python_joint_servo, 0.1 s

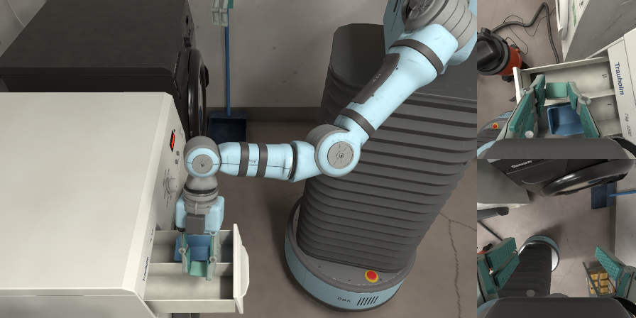R joints 70 0 45 0 -115 0, 553 -212 242, 0 0 -100, 0 -100 0, 120. L joints 34 39 60 8 -94 74, 407 577 105, -4 40 -91, 100 8 0, 37. Torso joints 326. Camera 246 922 785, 16 -68 -71, -97 -23 0
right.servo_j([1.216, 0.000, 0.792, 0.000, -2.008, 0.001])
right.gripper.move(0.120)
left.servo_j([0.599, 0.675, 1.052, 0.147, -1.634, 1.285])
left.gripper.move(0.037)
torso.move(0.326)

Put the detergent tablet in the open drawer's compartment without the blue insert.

left.servo_j([0.561, 0.663, 1.030, 0.141, -1.576, 1.295])
left.gripper.move(0.032)
